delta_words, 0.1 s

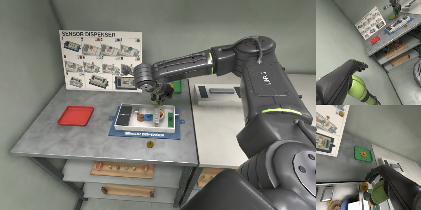R 3 465 484, -3 100 1, 58 1 81, 29, tips 10 26 124, 24 70 126, 6 69 125, -10 40 66, -22 39 59. L -480 268 -124, 0 100 0, 7 0 -100, 96, tips 15 12 123, 21 -106 124, 4 -106 125, -13 -107 122, -28 -104 102. Base. Head -36 45. Camera 1345, 0 71 71, 100 0 0

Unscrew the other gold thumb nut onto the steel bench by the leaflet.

R left 4 down 3 near 1 tipnear 1 cw 27 tipright 1 open 1t507499500m500500500r500500499l500500500 L left 3 down 2 away 1 tipaway 0 B500500501 E501500
